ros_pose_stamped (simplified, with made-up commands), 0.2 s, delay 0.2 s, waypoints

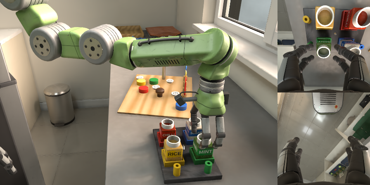R 383 -68 137, 0 0 -100, 0 100 0, 126, tips 18 -74 147, 18 74 147, -18 74 147, -18 -74 147. L 575 457 96, 0 0 -100, -82 58 0, 55, tips 19 35 146, 18 -36 146, -18 -36 147, -18 36 146. Base. Camera 869 -15 508, -69 56 -46, 64 77 -2
right_pose: {position: {x: 0.3834, y: -0.0677, z: 0.1371}, orientation: {x: 0.000, y: -1.000, z: 0.001, w: 0.000}}
right_gripper: {position: 0.1261}
right_thumb: {thumb_x: 0.0184, thumb_y: -0.0738, thumb_z: 0.1467}
right_index: {index_x: 0.0184, index_y: 0.0736, index_z: 0.1467}
right_middle: {middle_x: -0.0184, middle_y: 0.0736, middle_z: 0.1467}
right_ring: {ring_x: -0.0184, ring_y: -0.0736, ring_z: 0.1467}
left_pose: {position: {x: 0.5750, y: 0.4568, z: 0.0963}, orientation: {x: 0.461, y: -0.888, z: 0.000, w: 0.000}}
left_gripper: {position: 0.0550}
left_thumb: {thumb_x: 0.0187, thumb_y: 0.0353, thumb_z: 0.1464}
left_index: {index_x: 0.0184, index_y: -0.0357, index_z: 0.1464}
left_middle: {middle_x: -0.0184, middle_y: -0.0358, middle_z: 0.1465}
left_ring: {ring_x: -0.0184, ring_y: 0.0356, ring_z: 0.1464}
base: {forward: 0.0000, left: 0.0000, turn_left: 0.000}

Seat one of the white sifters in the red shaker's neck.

right_pose: {position: {x: 0.3829, y: -0.0679, z: 0.1373}, orientation: {x: 0.000, y: -1.000, z: 0.000, w: 0.000}}
left_pose: {position: {x: 0.5183, y: 0.4811, z: 0.1409}, orientation: {x: 0.527, y: -0.850, z: 0.000, w: 0.001}}
left_gripper: {position: 0.0424}
left_thumb: {thumb_x: 0.0188, thumb_y: 0.0284, thumb_z: 0.1464}
left_index: {index_x: 0.0184, index_y: -0.0286, index_z: 0.1464}
left_middle: {middle_x: -0.0184, middle_y: -0.0288, middle_z: 0.1466}
left_ring: {ring_x: -0.0184, ring_y: 0.0285, ring_z: 0.1465}
base: {forward: 0.0002, left: 0.0000, turn_left: -0.001}
